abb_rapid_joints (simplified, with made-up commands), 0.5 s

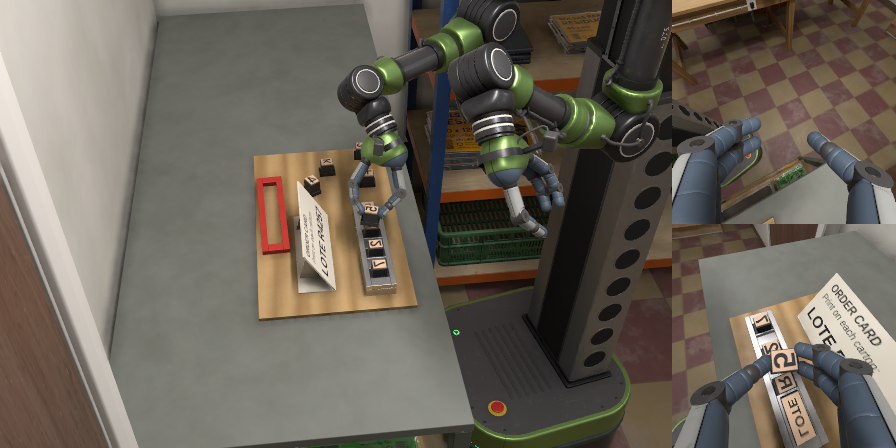R joints -20 4 86 51 -89 31, 487 77 116, 40 55 -74, 87 -49 10, 22, tips 0 -20 144, 12 19 146, -12 20 146. L joints 6 -5 132 127 106 2, 319 390 321, -49 39 -78, 67 74 -5, 50, tips 0 34 145, 12 -33 147, -12 -32 147. Torso joints 837. Base. Camera 864 1147 1116, -20 -71 -68, -96 29 -2
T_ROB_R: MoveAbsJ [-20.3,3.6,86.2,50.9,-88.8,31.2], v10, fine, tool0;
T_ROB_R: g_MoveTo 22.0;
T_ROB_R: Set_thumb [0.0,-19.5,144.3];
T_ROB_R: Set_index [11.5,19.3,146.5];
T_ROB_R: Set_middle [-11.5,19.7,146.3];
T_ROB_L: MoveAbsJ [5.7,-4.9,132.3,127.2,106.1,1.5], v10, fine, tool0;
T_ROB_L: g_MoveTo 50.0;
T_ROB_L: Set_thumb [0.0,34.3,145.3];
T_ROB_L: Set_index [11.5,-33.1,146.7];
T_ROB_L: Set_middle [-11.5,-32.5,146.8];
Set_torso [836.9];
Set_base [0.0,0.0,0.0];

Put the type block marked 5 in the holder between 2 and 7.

T_ROB_R: MoveAbsJ [-25.3,14.1,70.2,50.2,-93.0,18.3], v150, fine, tool0;
T_ROB_R: g_MoveTo 7.5;
T_ROB_R: Set_thumb [0.0,-0.5,137.1];
T_ROB_R: Set_index [11.5,2.4,140.5];
T_ROB_R: Set_middle [-11.5,3.9,140.6];
T_ROB_L: MoveAbsJ [5.7,-4.9,132.4,127.1,106.2,1.5], v10, fine, tool0;
T_ROB_L: g_MoveTo 49.8;
T_ROB_L: Set_thumb [0.0,33.9,146.0];
T_ROB_L: Set_index [11.5,-33.3,146.7];
T_ROB_L: Set_middle [-11.5,-32.6,146.8];
Set_base [-0.1,-0.1,0.0];
